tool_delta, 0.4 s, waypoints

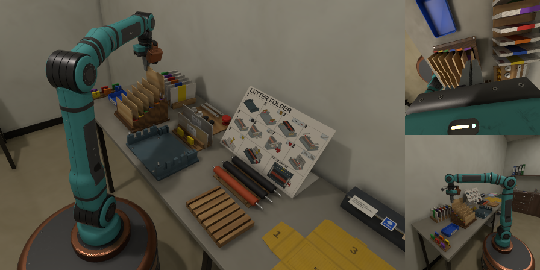R -251 572 1328, 0 100 0, 78 0 63, 3. Camera 802, 4 59 80, 100 -6 0

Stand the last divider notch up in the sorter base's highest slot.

R500500507500500500497
